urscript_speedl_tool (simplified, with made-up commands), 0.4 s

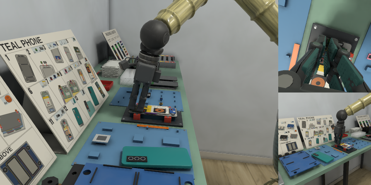R 5 289 695, -19 98 2, 11 0 99, 9. Camera 338, 1 34 94, 100 -4 0

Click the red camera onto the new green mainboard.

speedl(in_tool([0.005, 0.000, -0.024, 0.00, 0.00, 0.00]), a=5)
rq_move(255)
